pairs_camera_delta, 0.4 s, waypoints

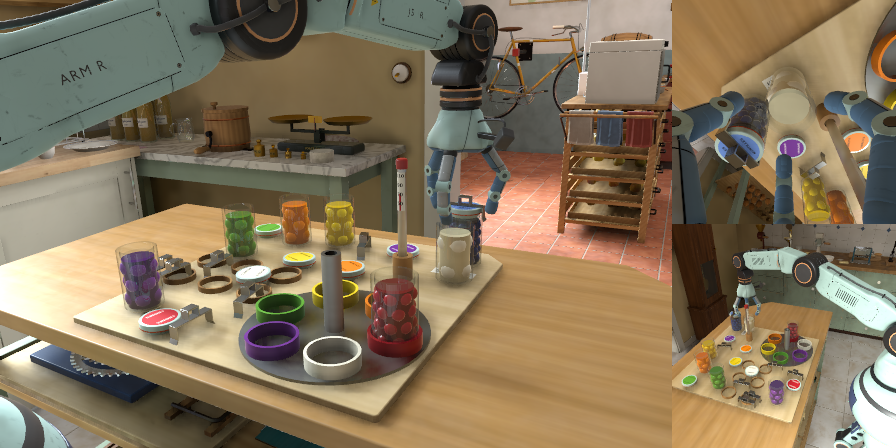R 187 -26 858, 5 95 30, -100 4 3, 81, tips 0 -48 147, 42 24 146, -42 24 146. Base. Camera 366, -4 -95 -30

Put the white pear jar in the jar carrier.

position x=-1 y=+7 z=+1 grip=-5 thumb thumb_x=+0 thumb_y=+5 thumb_z=+0 index index_x=-4 index_y=-3 index_z=+0 middle middle_x=+4 middle_y=-3 middle_z=+0
